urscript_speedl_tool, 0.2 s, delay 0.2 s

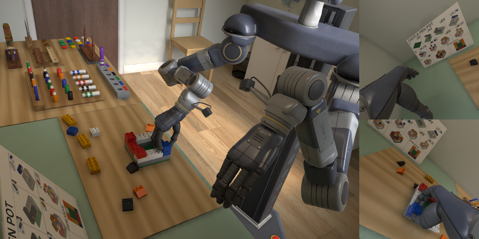R 27 640 797, 0 100 -1, -88 -1 -47, 26, tips 16 26 125, 23 67 125, 6 67 125, -10 43 56, -22 42 51. L 170 431 431, 0 100 0, 74 0 67, 96, tips 15 12 123, 21 -106 124, 4 -106 125, -13 -107 122, -28 -104 102. Base. Camera 718, 7 55 83, 99 -12 0

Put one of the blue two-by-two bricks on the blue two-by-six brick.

speedl(in_tool([0.008, -0.003, 0.007, 0.00, 0.00, 0.00]), a=5) # right
rq_move(225) # right
set_thumb([0.002, 0.009, -0.005]) # right
set_index([0.000, 0.000, 0.000]) # right
set_middle([0.000, 0.000, 0.000]) # right
set_ring([0.000, 0.000, 0.000]) # right
set_little([0.000, 0.000, 0.000]) # right
speedl(in_tool([0.000, 0.000, 0.000, 0.00, 0.00, 0.00]), a=5) # left
rq_move(0) # left
set_thumb([0.000, 0.000, 0.000]) # left
set_index([0.000, 0.000, 0.000]) # left
set_middle([0.000, 0.000, 0.000]) # left
set_ring([0.000, 0.000, 0.000]) # left
set_little([0.000, 0.000, 0.000]) # left
set_base([0.000, 0.000, 0.00])
